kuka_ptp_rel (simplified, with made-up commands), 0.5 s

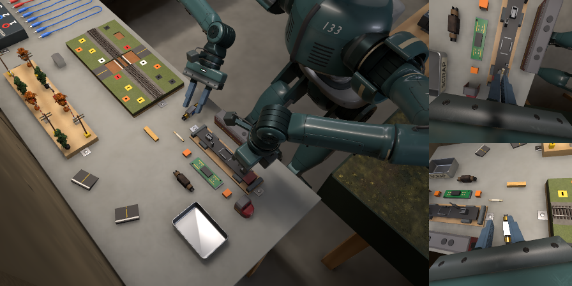R joints 88 41 -92 128 -134 68 69, 460 -51 45, 62 32 -71, 46 -89 0, 30. L joints 125 48 -123 107 -64 70 -31, 444 194 74, 3 -17 -98, -98 -17 0, 5. Torso joints 297. Camera 745 473 789, -31 -44 -84, -85 53 4

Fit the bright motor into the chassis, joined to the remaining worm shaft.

R: PTP_REL {A1 -0.59, A2 0.42, A3 0.18, A4 3.31, A5 -2.47, A6 5.82, A7 6.40}
L: GRIP(6.1)
